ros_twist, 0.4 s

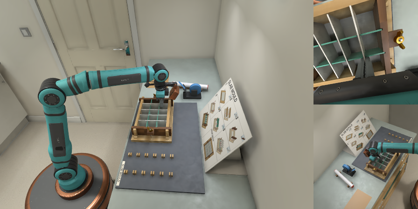R 749 60 82, 0 0 -100, 30 96 0, 2. Camera 593 -861 845, 10 77 -63, 98 -19 -7

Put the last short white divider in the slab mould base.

twist: {linear: {x: 0.001, y: 0.000, z: -0.009}, angular: {x: 0.00, y: 0.00, z: 0.01}}
gripper: {position: 0.000}
